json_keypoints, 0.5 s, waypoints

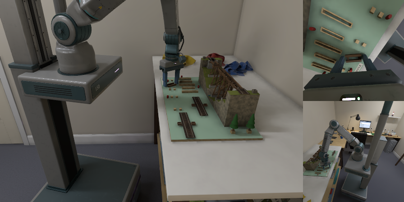R 416 222 24, 0 1 -100, -71 -71 -1, 58. Base. Camera 548 -745 440, -21 86 -47, 97 23 0
{"arm": {"points": [416.3, 220.4, 144.4, 443.9, 249.1, 24.7, 388.8, 193.9, 24.2]}, "base": [0.0, 0.0, 0.000]}

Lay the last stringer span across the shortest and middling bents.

{"arm": {"points": [415.5, 220.5, 159.1, 452.3, 236.0, 39.4, 379.9, 207.1, 38.8]}, "base": [0.1, 0.0, 0.000]}
